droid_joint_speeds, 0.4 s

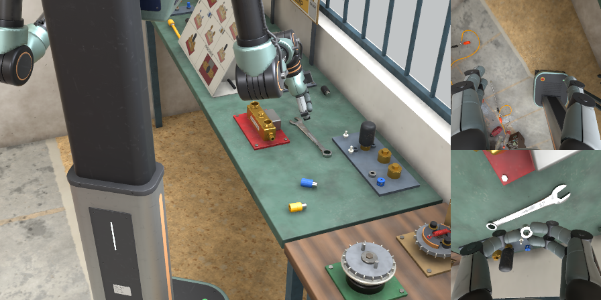R joints -12 12 94 -8 -79 -8, 364 -382 76, 8 -33 -94, 98 21 0, 11, tips 0 -16 129, 12 14 130, -12 11 130. L joints -25 5 129 0 -89 92, 332 269 195, 25 8 -97, -1 -100 -8, 126, tips 0 75 145, 12 -74 147, -12 -74 147. Torso joints 931. Base. Camera -1138 -524 1043, 78 20 -59, 24 -97 -1

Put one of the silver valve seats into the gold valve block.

[0.29, -0.36, -0.15, 0.05, -0.28, 0.37, 0.94, 0.000, 0.000, 0.000, 0.000, 0.000, 0.000, 0.000, 0.000, 0.000, 0.00, 0.00, 0.00, 0.00, 0.00, 0.00, 0.00, 0.000, 0.000, 0.000, 0.000, 0.000, 0.000, 0.000, 0.000, 0.000, 0.000, 0.000, 0.000, 0.000]
